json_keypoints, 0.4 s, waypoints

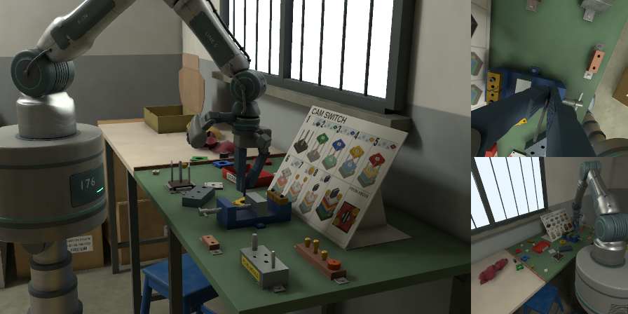R 604 33 111, -3 -2 -100, -75 -67 4, 4. Base. Camera 1056 -1119 509, -37 90 -25, 92 38 1
{"arm": {"points": [608.0, 35.9, 230.8, 612.8, 41.0, 110.4, 595.0, 25.1, 111.4]}, "base": [0.0, 0.0, 0.000]}

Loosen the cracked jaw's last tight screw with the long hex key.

{"arm": {"points": [599.0, -0.5, 189.9, 602.6, 2.6, 69.6, 587.9, -11.5, 70.5]}}
